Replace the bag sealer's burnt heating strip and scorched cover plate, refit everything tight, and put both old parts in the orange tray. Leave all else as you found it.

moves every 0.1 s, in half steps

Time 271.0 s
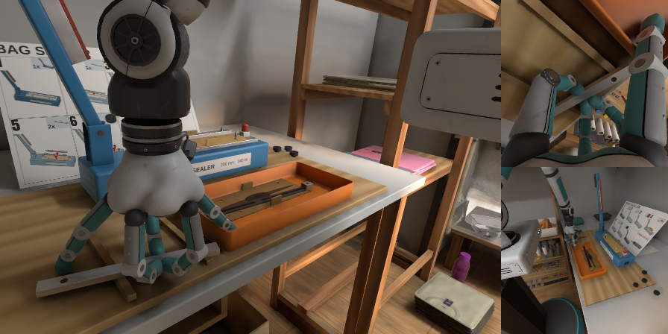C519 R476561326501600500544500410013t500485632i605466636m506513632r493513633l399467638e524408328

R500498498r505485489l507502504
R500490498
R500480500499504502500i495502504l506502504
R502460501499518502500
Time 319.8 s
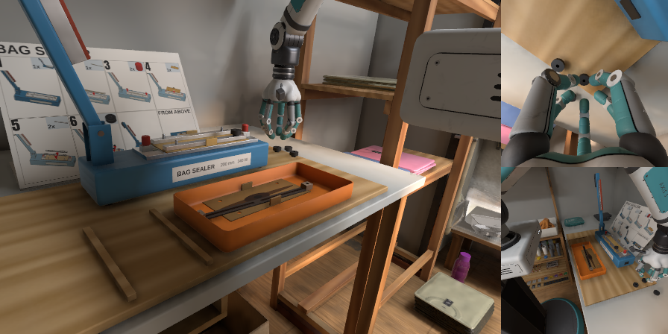C519 R523549463500600500453500588035t500474646i524492646m515521646r485521646l476492646e557417397

R501508498
R503520497
R504534499500500502500
R502542500t500501500i499500500m500499500r501499500l501501500
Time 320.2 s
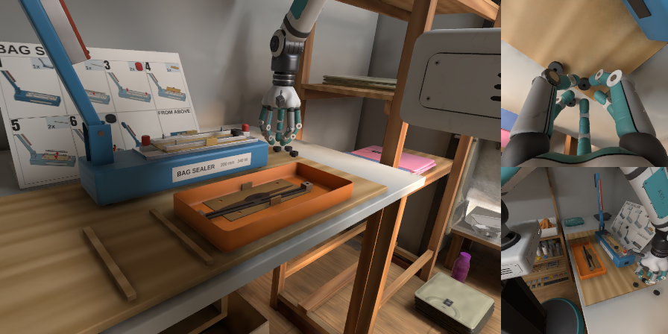C519 R523555463500600500453500588035t500474646i524492646m515521646r485521646l476492646e557420398

R502536500t500505500i495501500m498496500r503496500l504502500
R501524498t500508500i496501500m496494500r505494500
R504510499t500504500i496502500m498497500r503496500l505501500
Rt500505500i495502500m497496500r503496500l505501500
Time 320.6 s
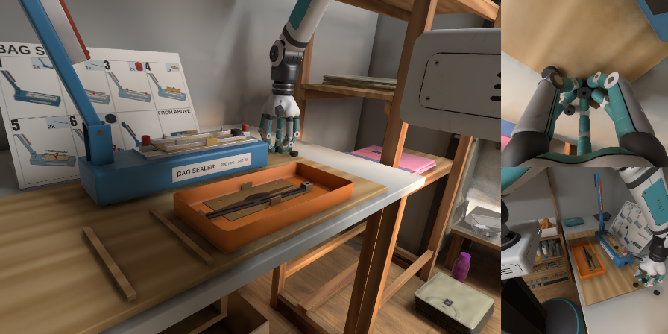C519 R523559463499600500453500588024t500480646i520494647m512516646r488516647l480493647e556423400

R502498500m497496500r502497500l505501500
Rt500501500i499500500m499500500r501499500l501500500
Rt500504498i495501497m497496497r504494497l505502497
Rt500508495i490503494m494491493r507490493l510504493
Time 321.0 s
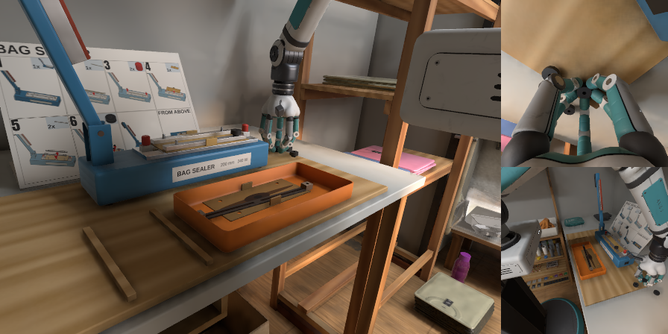C519 R523559463499600500453500588021t500481647i517494646m511515646r489515647l483494646e556423400

Rt500510494i487504492m492488492r509487491l514505492
Rl512504493
hold
R501490498500498500500i489504494r507488492
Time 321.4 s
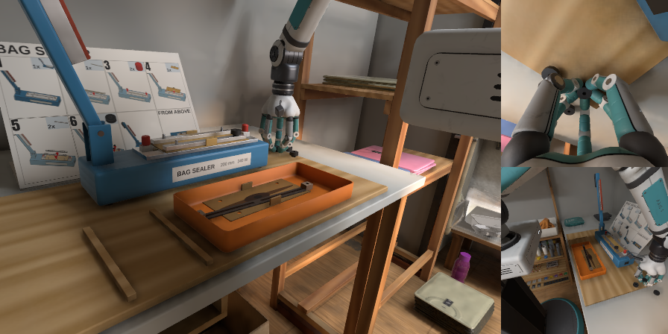C519 R523559463499600500453500588019t500482646i516494645m510514645r490514646l484494645e556423400

R501478498500492500500
R501460498500478500500
R499444496500460500500
R489434490500434500500
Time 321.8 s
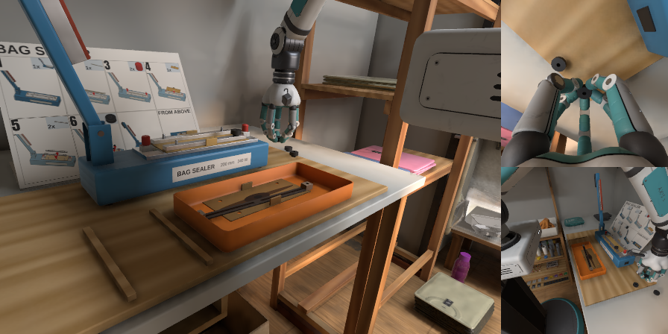C519 R522550463499600500435500576019t500482646i516494645m510514645r490514646l484494645e557419398

R476432479500414500500
R462442464500400500500
R449454453500394500500
R439462445500392500500
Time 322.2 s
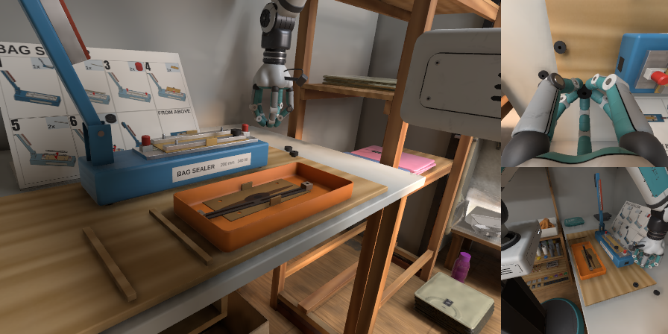C519 R513539455500600500401500512019t500482646i516494645m510514645r490514646l484494645e556410390

R434466442500392500500
R434468440500392500500
R436468439498392500500
R436468439498394500500
